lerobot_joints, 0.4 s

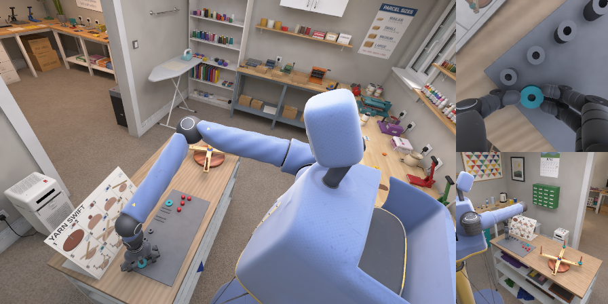R joints 91 -16 -119 90 -61 1 -53, 541 324 10, 0 0 -100, -35 -94 0, 33, tips 0 -30 159, 15 25 160, -15 25 160. Torso joints 841. Base. Camera 89 475 1093, 40 -65 -65, -78 -61 13
{"j1.pos": 90.8, "j2.pos": -16.4, "j3.pos": -118.7, "j4.pos": 89.8, "j5.pos": -61.3, "j6.pos": 0.7, "j7.pos": -53.2, "grip.pos": 21, "thumb_x.pos": 0.0, "thumb_y.pos": -30.3, "thumb_z.pos": 158.8, "index_x.pos": 15.2, "index_y.pos": 24.7, "index_z.pos": 160.1, "middle_x.pos": -15.2, "middle_y.pos": 24.8, "middle_z.pos": 160.1, "t1.pos": 841.0, "forward.pos": 0.0, "left.pos": 0.0, "turn_left.pos": 0.0}

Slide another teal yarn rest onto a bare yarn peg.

{"j1.pos": 90.8, "j2.pos": -16.5, "j3.pos": -118.8, "j4.pos": 89.7, "j5.pos": -61.4, "j6.pos": 0.8, "j7.pos": -53.3, "grip.pos": 11, "thumb_x.pos": 0.0, "thumb_y.pos": -24.8, "thumb_z.pos": 156.6, "index_x.pos": 15.2, "index_y.pos": 21.2, "index_z.pos": 158.4, "middle_x.pos": -15.2, "middle_y.pos": 21.2, "middle_z.pos": 158.4, "t1.pos": 841.0, "forward.pos": 0.0, "left.pos": 0.0, "turn_left.pos": 0.0}
